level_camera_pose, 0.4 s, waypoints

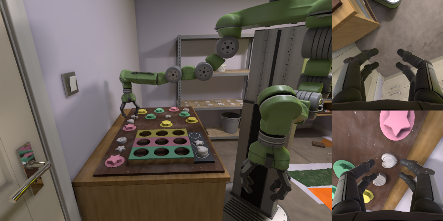R -254 388 1067, 1 100 -1, -95 1 -33, 55, tips 19 -35 147, 18 36 147, -18 35 147, -18 -35 146. L 265 377 383, 0 100 0, 87 0 -49, 41, tips 19 29 146, 18 -29 147, -18 -30 147, -18 29 147. Base. Camera 456, -1 33 95, 100 3 0
R436597517501600499405501467055t500500500i500500500m500500500r500500500 L566594346500600500587500451041t500500500i500500500m500500500r500500500 B500500500

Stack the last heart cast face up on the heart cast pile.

R437607515500600500405500467054
